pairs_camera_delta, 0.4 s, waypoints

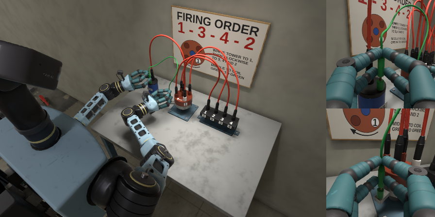R 25 -71 1009, 81 -50 31, 57 52 -64, 0, tips 18 -5 132, 19 9 132, -19 11 131, -19 -10 131. L -79 -166 1033, 93 -37 -6, 23 68 -69, 0, tips 19 9 130, 19 -4 130, -19 -12 131, -19 12 131. Base. Camera 799, -7 -69 -72

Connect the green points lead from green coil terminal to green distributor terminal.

R: position x=+2 y=+10 z=+12 rotation rx=-1.7 ry=-1.3 rz=+1.4 thumb thumb_x=+0 thumb_y=+26 thumb_z=-16 index index_x=+0 index_y=-36 index_z=-25 middle middle_x=+0 middle_y=-35 middle_z=-23 ring ring_x=+0 ring_y=+34 ring_z=-22 | L: position x=+0 y=+0 z=+1 rotation rx=-0.1 ry=-0.1 rz=+0.1 grip=+9 thumb thumb_x=+0 thumb_y=+4 thumb_z=+1 index index_x=+0 index_y=-8 index_z=+1 middle middle_x=+0 middle_y=+1 middle_z=+0 ring ring_x=+0 ring_y=-2 ring_z=+0 | base forward=+0 left=+0 turn_left=+0.0
